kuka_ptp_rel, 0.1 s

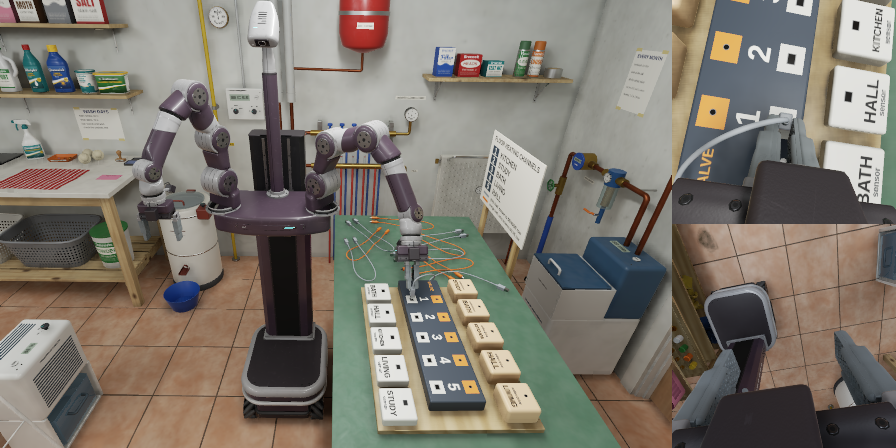R joints 31 1 10 131 0 39 -31, 285 -324 195, 0 0 -100, 0 -100 0, 94. L joints 54 15 45 91 78 27 -124, 398 481 96, 56 2 -83, 2 -100 -1, 12. Torso joints 776. Base. Camera 1330 242 823, -88 0 -48, -1 100 1

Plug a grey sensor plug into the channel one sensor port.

L: PTP_REL {A1 -0.03, A2 0.08, A3 0.52, A4 -0.35, A5 0.51, A6 -0.06, A7 -0.54}
L: GRIP(0.1)
